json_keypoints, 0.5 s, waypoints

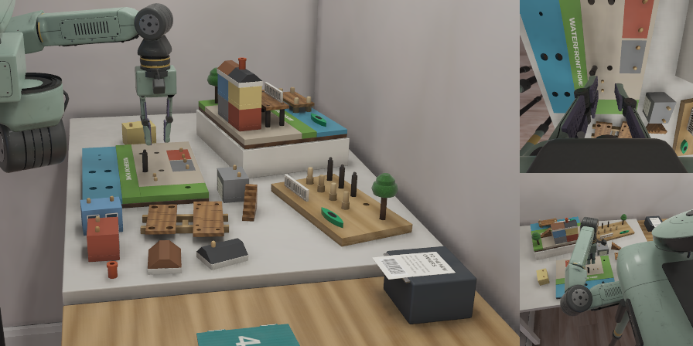R 478 236 116, 0 0 -100, 100 -1 0, 28. Base. Camera 337 -1395 645, 21 91 -36, 98 -22 2
{"arm": {"points": [478.1, 235.9, 235.9, 453.8, 236.5, 115.9, 501.6, 236.2, 115.8]}, "base": [0.0, 0.0, 0.000]}

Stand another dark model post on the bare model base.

{"arm": {"points": [649.2, 149.0, 243.5, 626.0, 149.6, 123.3, 673.8, 148.8, 123.6]}, "base": [-0.2, 0.0, 0.000]}
